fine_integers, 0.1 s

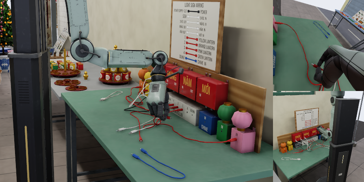R 465 -41 50, 27 12 -96, -41 -89 -22, 0, tips 22 44 129, 25 66 131, 8 53 79, -13 51 70. Base. Camera 313 -1598 546, 1 97 -23, 100 -1 2
46471,-4085,4985,-28666,6609,-3512,0,2200,4354,12865,2477,6605,13123,850,5266,7858,-1344,5055,6963,0,0,0

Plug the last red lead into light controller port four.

47084,-2612,5102,-28486,4172,-3429,0,2400,5454,12265,2677,5505,12423,849,5365,7687,-1344,5155,6763,-14,0,-5
